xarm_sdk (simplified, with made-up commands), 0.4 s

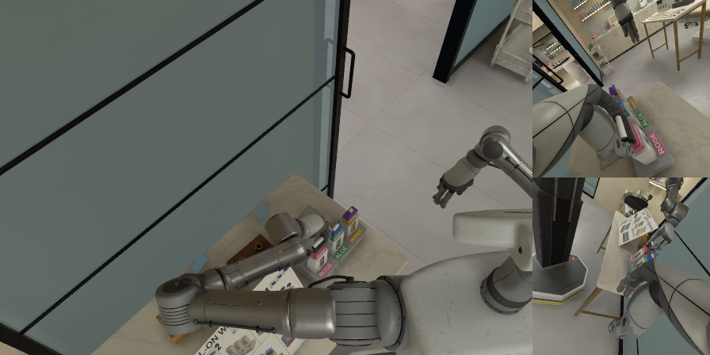R 524 -209 211, 2 -3 -100, -36 93 -3, 57, tips 13 14 134, 26 87 136, 7 87 135, -11 43 71. L 438 233 188, -7 -9 -99, -64 77 -3, 45, tips 13 -16 134, 26 -76 135, 7 -77 135, -11 -46 60. Base. Camera -165 361 1438, 57 1 -82, -10 -99 -8
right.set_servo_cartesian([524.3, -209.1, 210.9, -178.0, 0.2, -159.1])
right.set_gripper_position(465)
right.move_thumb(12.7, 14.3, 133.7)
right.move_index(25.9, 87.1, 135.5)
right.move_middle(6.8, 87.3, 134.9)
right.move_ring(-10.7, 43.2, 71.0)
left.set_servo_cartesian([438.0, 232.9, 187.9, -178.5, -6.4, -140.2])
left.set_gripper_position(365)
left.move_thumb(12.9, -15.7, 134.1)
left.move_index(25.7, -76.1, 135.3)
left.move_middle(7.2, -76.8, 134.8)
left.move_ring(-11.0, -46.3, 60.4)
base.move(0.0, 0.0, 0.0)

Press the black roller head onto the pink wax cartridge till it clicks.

right.set_servo_cartesian([524.7, -209.1, 210.7, -178.0, 0.2, -159.1])
right.set_gripper_position(464)
right.move_thumb(12.1, 14.0, 133.8)
right.move_index(25.8, 87.0, 135.5)
right.move_middle(6.9, 87.2, 134.9)
right.move_ring(-10.7, 43.6, 70.5)
left.set_servo_cartesian([438.0, 230.8, 186.1, -178.8, -6.0, -139.0])
left.set_gripper_position(243)
left.move_thumb(14.6, -38.1, 130.1)
left.move_index(24.4, -65.2, 132.8)
left.move_middle(6.7, -68.6, 132.1)
left.move_ring(-11.0, -45.7, 60.6)
base.move(0.0, 0.1, 0.0)
